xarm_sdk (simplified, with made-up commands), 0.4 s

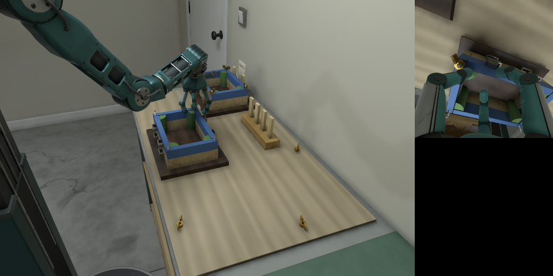R 489 307 136, 0 0 -100, -18 -98 0, 51, tips 0 -33 152, 30 17 153, -30 17 152. Base. Camera 202 -697 709, 26 79 -56, 95 -32 -2
arm.set_servo_cartesian([488.5, 307.0, 135.6, -180.0, -0.2, -10.2])
arm.set_gripper_position(296)
arm.move_thumb(0.0, -33.3, 152.1)
arm.move_index(29.7, 17.2, 152.6)
arm.move_middle(-29.8, 17.2, 152.4)
base.move(0.0, 0.0, 0.0)

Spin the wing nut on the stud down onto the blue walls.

arm.set_servo_cartesian([480.9, 338.5, 135.4, -180.2, 0.0, -10.0])
arm.set_gripper_position(294)
arm.move_thumb(0.0, -33.2, 152.2)
arm.move_index(30.0, 16.9, 152.5)
arm.move_middle(-30.1, 16.9, 152.3)
base.move(-0.1, 0.0, 0.0)
